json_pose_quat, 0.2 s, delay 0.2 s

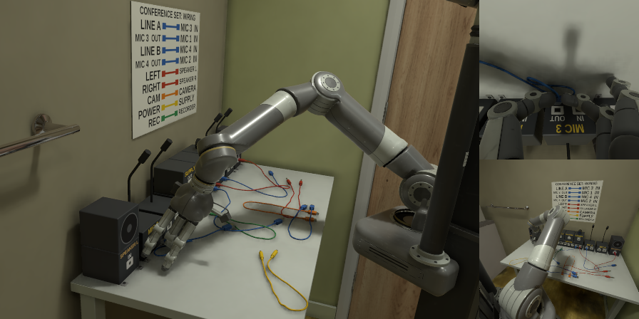R 398 591 37, 29 22 -93, -55 84 3, 8, tips 0 -18 158, 30 94 176, 0 13 161, -30 94 176. Camera -430 1059 574, 74 -60 -30, -61 -79 7
{"arm": {"position": [0.398, 0.591, 0.037], "rotation": [0.174, -0.279, 0.942, 0.067], "gripper": 0.008, "thumb": [0.000, -0.018, 0.158], "index": [0.030, 0.094, 0.176], "middle": [0.000, 0.013, 0.161], "ring": [-0.030, 0.094, 0.176]}}

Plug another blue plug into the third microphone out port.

{"arm": {"position": [0.401, 0.593, 0.038], "rotation": [0.239, -0.278, 0.926, 0.089], "gripper": 0.000, "thumb": [0.000, -0.012, 0.154], "middle": [0.000, 0.002, 0.154], "ring": [-0.030, 0.095, 0.176]}}
